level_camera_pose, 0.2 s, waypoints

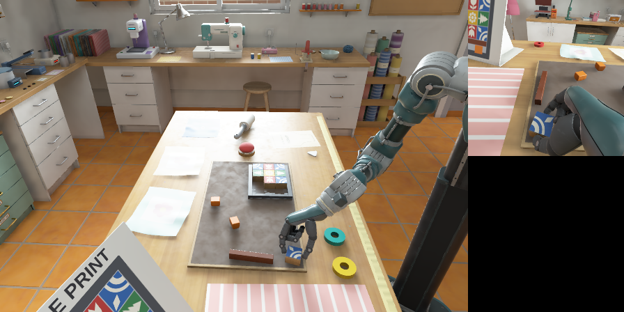R 152 666 568, -18 84 -51, -94 -1 33, 25, tips 15 19 125, 15 74 125, 6 43 74, -10 40 66, -22 40 59. Base. Camera 702, -1 54 84, 100 2 0
R538667392482584449406499533025t500500500i500500500m500500500r500500500l500500500 B500500500

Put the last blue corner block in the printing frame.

R538667392482584449406500534007t500504499i500495500 B500501500
